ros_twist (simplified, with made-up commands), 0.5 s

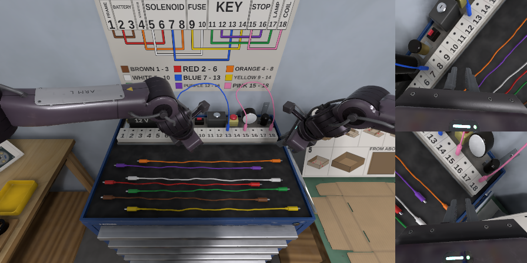R 578 -290 85, 46 17 -87, 75 -60 28, 18. L 579 16 86, 44 -21 -87, -78 -58 -25, 18. Base. Head 0 46. Camera 138 -2 586, 70 0 -72, 0 -100 0

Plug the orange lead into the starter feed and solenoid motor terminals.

right_twist: {linear: {x: -0.032, y: 0.017, z: -0.024}, angular: {x: -0.49, y: 0.38, z: 0.39}}
right_gripper: {position: 0.018}
left_twist: {linear: {x: -0.033, y: 0.198, z: -0.023}, angular: {x: 0.51, y: 0.35, z: -0.35}}
left_gripper: {position: 0.018}
cmd_vel: {linear: {x: 0.000, y: 0.000}, angular: {z: 0.000}}
head: {pan: 0.00, tilt: 0.00}
